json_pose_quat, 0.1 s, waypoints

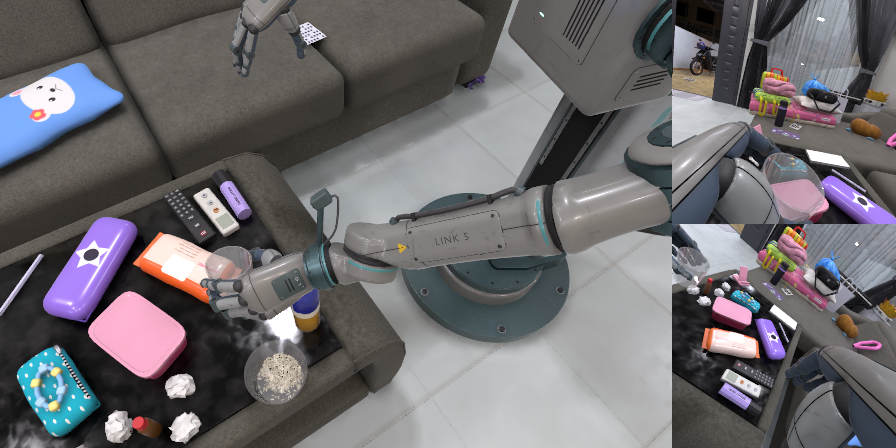R 581 -167 324, 0 0 -100, 98 20 0, 93, tips 15 -10 122, 21 103 119, 4 105 123, -13 105 119, -28 101 98. L 738 182 233, 55 -63 -55, -81 -56 -18, 58, tips 16 -9 123, 21 -83 123, 4 -82 123, -12 -80 120, -28 -78 107. Camera 679 510 794, -17 -53 -83, -95 30 1
{"right": {"position": [0.581, -0.167, 0.324], "rotation": [0.000, 0.634, 0.773, 0.000], "gripper": 0.093, "thumb": [0.015, -0.010, 0.122], "index": [0.021, 0.103, 0.119], "middle": [0.004, 0.105, 0.123], "ring": [-0.013, 0.105, 0.119], "little": [-0.028, 0.101, 0.098]}, "left": {"position": [0.738, 0.182, 0.233], "rotation": [0.149, 0.758, -0.448, 0.451], "gripper": 0.058, "thumb": [0.016, -0.009, 0.123], "index": [0.021, -0.083, 0.123], "middle": [0.004, -0.082, 0.123], "ring": [-0.012, -0.080, 0.120], "little": [-0.028, -0.078, 0.107]}}

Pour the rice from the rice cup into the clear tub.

{"left": {"position": [0.726, 0.081, 0.234], "rotation": [0.234, 0.750, -0.378, 0.490], "gripper": 0.044, "thumb": [0.016, -0.024, 0.121], "index": [0.021, -0.077, 0.123], "middle": [0.004, -0.076, 0.122], "ring": [-0.012, -0.079, 0.120], "little": [-0.028, -0.079, 0.107]}}
